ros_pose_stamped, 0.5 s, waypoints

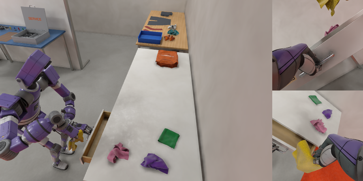R 495 -222 976, -26 1 -96, 96 -5 -26, 0, tips 14 36 125, 21 49 125, 8 52 126, -13 47 122. L 487 -19 713, 66 0 -75, -75 0 -66, 0, tips 16 -43 123, 22 -53 126, 2 -48 125, -12 -53 122. Base. Camera 1027 -752 1956, -13 74 -66, 98 19 2
right_pose: {position: {x: 0.4953, y: -0.2219, z: 0.9764}, orientation: {x: -0.718, y: -0.684, z: 0.092, w: 0.096}}
right_gripper: {position: 0.0000}
right_thumb: {thumb_x: 0.0141, thumb_y: 0.0355, thumb_z: 0.1248}
right_index: {index_x: 0.0209, index_y: 0.0486, index_z: 0.1251}
right_middle: {middle_x: 0.0075, middle_y: 0.0518, middle_z: 0.1264}
right_ring: {ring_x: -0.0128, ring_y: 0.0473, ring_z: 0.1219}
left_pose: {position: {x: 0.4869, y: -0.0188, z: 0.7132}, orientation: {x: -0.661, y: 0.661, z: -0.250, w: 0.250}}
left_gripper: {position: 0.0000}
left_thumb: {thumb_x: 0.0157, thumb_y: -0.0427, thumb_z: 0.1227}
left_index: {index_x: 0.0219, index_y: -0.0528, index_z: 0.1259}
left_middle: {middle_x: 0.0024, middle_y: -0.0479, middle_z: 0.1247}
left_ring: {ring_x: -0.0124, ring_y: -0.0532, ring_z: 0.1217}
base: {forward: 0.0000, left: 0.0000, turn_left: 0.000}

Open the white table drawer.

right_pose: {position: {x: 0.4937, y: -0.2218, z: 0.9774}, orientation: {x: -0.718, y: -0.684, z: 0.091, w: 0.096}}
right_thumb: {thumb_x: 0.0199, thumb_y: 0.0742, thumb_z: 0.1052}
right_index: {index_x: 0.0185, index_y: 0.0271, index_z: 0.1139}
right_middle: {middle_x: 0.0047, middle_y: 0.0384, middle_z: 0.1190}
right_ring: {ring_x: -0.0128, ring_y: 0.0480, ring_z: 0.1218}
left_pose: {position: {x: 0.4240, y: -0.0206, z: 0.7170}, orientation: {x: -0.667, y: 0.666, z: -0.236, w: 0.237}}
left_thumb: {thumb_x: 0.0196, thumb_y: -0.0720, thumb_z: 0.1073}
left_index: {index_x: 0.0194, index_y: -0.0301, index_z: 0.1146}
left_middle: {middle_x: 0.0047, middle_y: -0.0397, middle_z: 0.1200}
left_ring: {ring_x: -0.0116, ring_y: -0.0482, ring_z: 0.1194}
base: {forward: 0.0002, left: 0.0001, turn_left: 0.000}
